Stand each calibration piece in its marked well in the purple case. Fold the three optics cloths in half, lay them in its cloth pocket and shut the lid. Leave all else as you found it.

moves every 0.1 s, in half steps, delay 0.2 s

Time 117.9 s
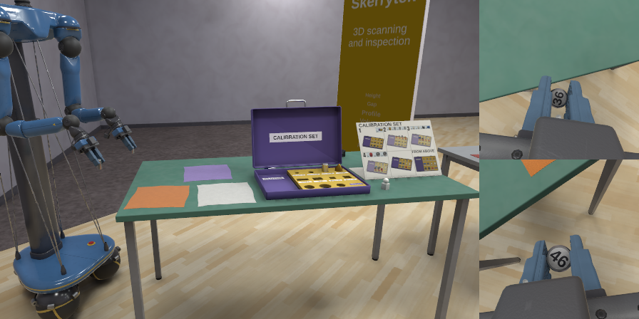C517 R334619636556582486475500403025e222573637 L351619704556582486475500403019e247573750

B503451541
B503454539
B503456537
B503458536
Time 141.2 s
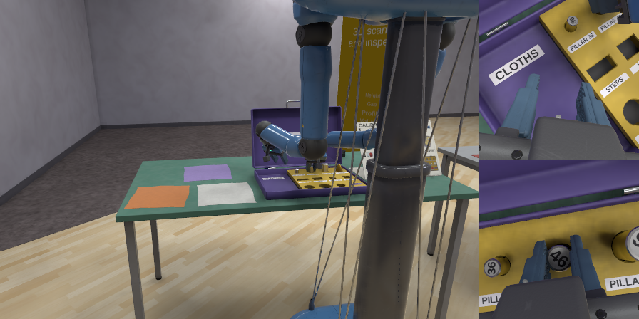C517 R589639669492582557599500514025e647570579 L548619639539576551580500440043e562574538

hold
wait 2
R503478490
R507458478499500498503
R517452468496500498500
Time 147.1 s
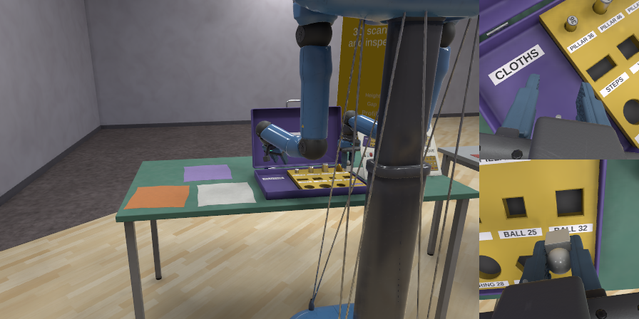C517 R624627639501600500597499522025e661574569 L548619639539576551580500440043e562574538

R461498511500506500500
R479498505501504502500
hold
hold
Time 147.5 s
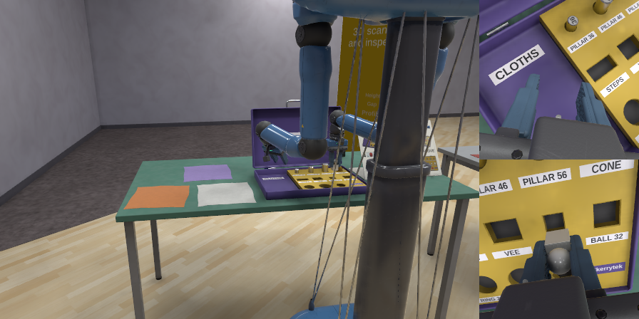C517 R612627644501600500599499514025e655572577 L548619639539576551580500440043e562574538

hold
R500516500
R501532502
R501536502
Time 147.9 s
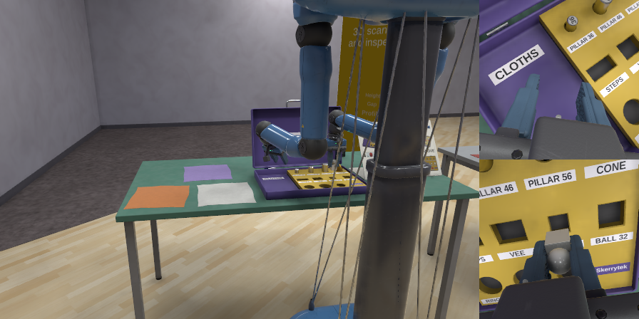C517 R611627644500600500599500514025e655572577 L548619639539576551580500440043e562574538

R501532502
R502520499
hold
hold
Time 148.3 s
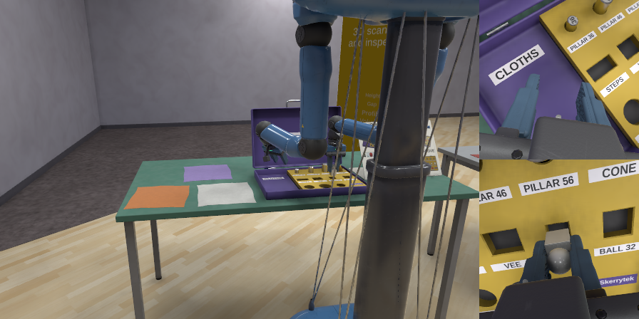C517 R611635644500600500599500514025e655572577 L548619639539576551580500440043e562574538

hold
R500500500
R498504501
R498508501
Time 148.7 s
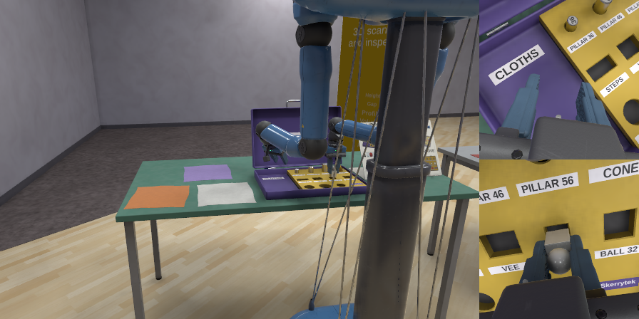C517 R611636644500600500599500514025e655572577 L548619639539576551580500440043e562574538

R500508500
R502508499
R500508500
R500508500
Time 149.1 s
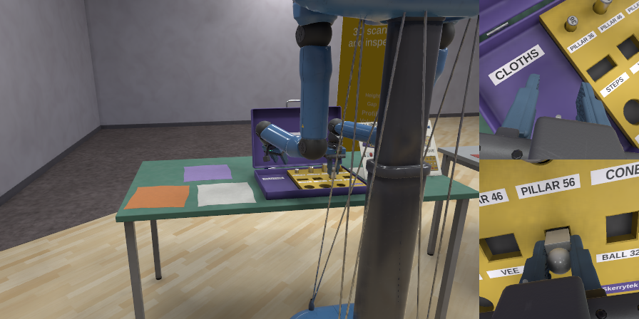C517 R611637644500600500599500514025e655572577 L548619639539576551580500440043e562574538

R500506500
R499506498
R499508498
R500508500
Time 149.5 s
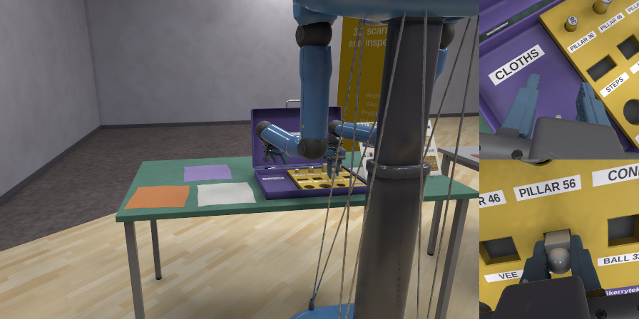C517 R611639644500600500599500514025e654572577 L548619639539576551580500440043e562574538

R500508500
R500508500
R500508500
R500498500
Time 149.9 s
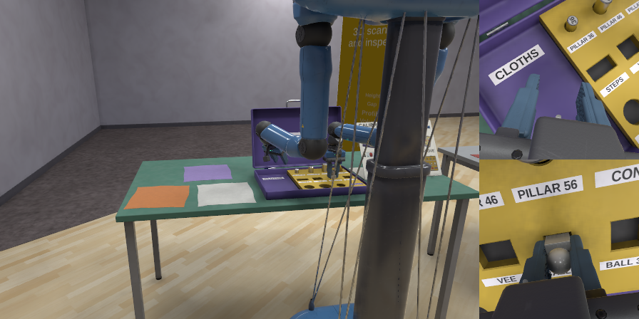C517 R611641644500600500599500514025e654572578 L548619639539576551580500440043e562574538

hold
R500500500
hold
hold
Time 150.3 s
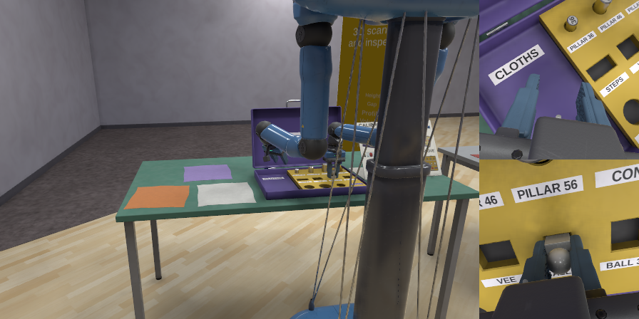C517 R611641644500600500599500514025e654572578 L548619639539576551580500440043e562574538

hold
R500500500500500500513
hold
hold
hold
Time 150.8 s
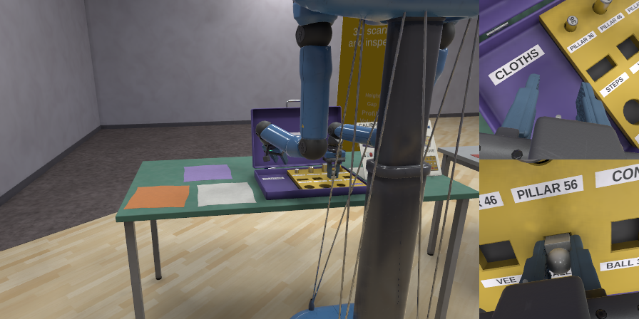C517 R611641644500600500599500514025e654572578 L548619639539576551580500440043e562574538

hold
hold
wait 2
R502474499
R502446499500500500505
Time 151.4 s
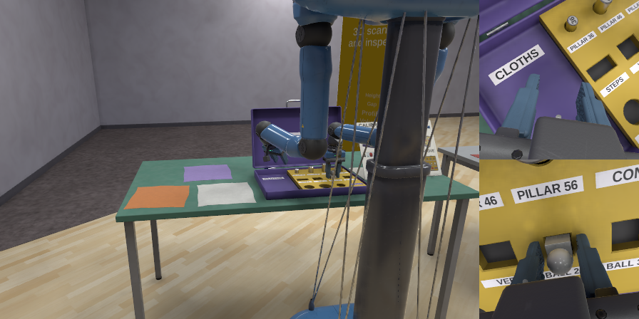C517 R611642644500600500599500514038e654572578 L548619639539576551580500440043e562574538

R508434501500496500500
R518434504498490501508
R535450507498480501500
R549472510500470500511
